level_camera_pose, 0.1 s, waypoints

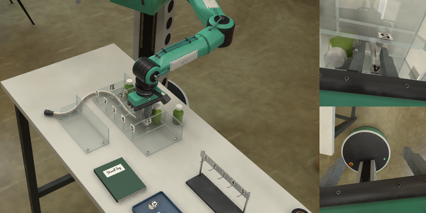R -321 986 1853, 0 100 0, -88 0 47, 110. L 19 1149 1297, -1 100 0, -79 -1 -61, 28. Base. Camera 1183, 4 64 77, 100 -7 0
R420747713500600500412500547110 L505787574499600500421499439028 B500500500

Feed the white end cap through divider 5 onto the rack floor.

L505790574499600499421499439028
